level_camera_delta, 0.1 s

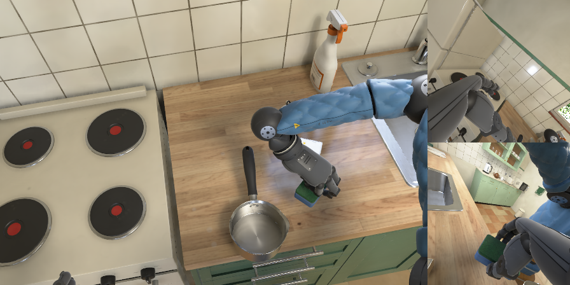R 204 772 424, 18 98 6, 76 -10 -64, 49, tips 17 12 124, 26 78 125, 6 77 125, -13 40 66. L -198 525 103, 54 22 81, 84 -10 -53, 96, tips 17 13 122, 29 -106 124, 6 -107 125, -18 -107 121. Camera 894, -5 81 58, 100 6 0

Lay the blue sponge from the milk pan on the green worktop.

R530517516500518500497t500502500i500499500m500499500r500500500 L500500500
